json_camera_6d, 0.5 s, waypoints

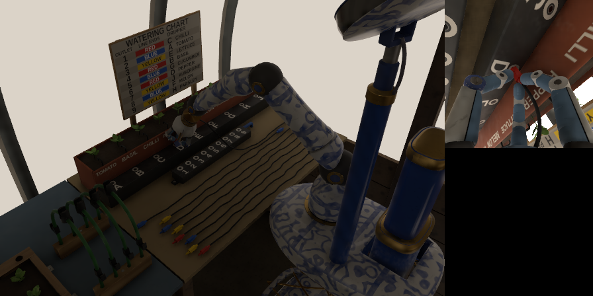R -179 -36 1581, -38 43 82, -62 -78 12, 11, tips 0 -18 147, 9 6 142, -9 6 142. Base. Camera 1037, -1 -79 -62
{"arm": {"position": [-0.179, -0.036, 1.581], "rotation": [-0.685, 0.458, -0.566, -0.620, -0.775, 0.122], "gripper": 0.011, "thumb": [0.000, -0.018, 0.147], "index": [0.009, 0.006, 0.142], "middle": [-0.009, 0.006, 0.142]}, "base": [0.000, 0.000, 0.000]}

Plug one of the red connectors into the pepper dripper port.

{"arm": {"position": [-0.178, -0.018, 1.595], "rotation": [-0.685, 0.460, -0.565, -0.626, -0.769, 0.133], "gripper": 0.000, "thumb": [0.000, -0.017, 0.146], "index": [0.003, 0.002, 0.140], "middle": [-0.003, 0.003, 0.140]}, "base": [0.000, 0.000, 0.000]}
